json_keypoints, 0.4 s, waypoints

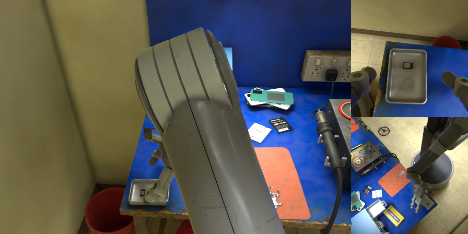R 332 -518 71, 57 3 -82, 6 -100 1, 102, tips 0 -64 176, 30 125 157, 0 61 178, -30 125 157. Camera 168 93 793, 11 -76 -64, -99 -11 -5
{"arm": {"points": [263.8, -521.8, 169.6, 328.6, -457.6, 70.7, 336.0, -579.2, 71.7], "thumb": [0.0, -64.0, 176.3], "index": [30.3, 125.0, 156.8], "middle": [0.0, 61.1, 178.1], "ring": [-30.3, 125.0, 156.8]}}

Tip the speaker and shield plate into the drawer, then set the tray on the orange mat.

{"arm": {"points": [262.9, -521.3, 162.4, 328.2, -458.0, 63.9, 335.2, -577.7, 64.5], "thumb": [0.0, -63.7, 176.3], "index": [30.3, 125.1, 156.9], "middle": [0.0, 59.1, 178.1], "ring": [-30.3, 125.1, 156.8]}}
